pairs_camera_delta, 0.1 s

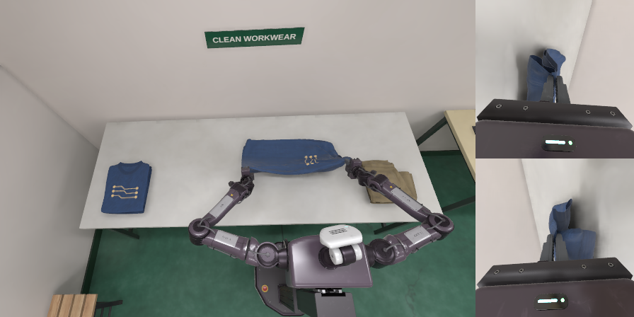R 654 16 1490, -6 -42 90, 4 90 43, 4. L 49 64 1497, 0 -43 90, -11 -90 -43, 4. Base. Camera 1554, -4 -44 -90

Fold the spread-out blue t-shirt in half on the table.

R: position x=+0 y=+23 z=+6 rotation rx=+0.8 ry=+0.3 rz=-0.1 grip=+2 | L: position x=+0 y=+23 z=+6 rotation rx=+0.6 ry=-0.4 rz=+0.2 grip=+1 | base forward=+0 left=+0 turn_left=+0.0
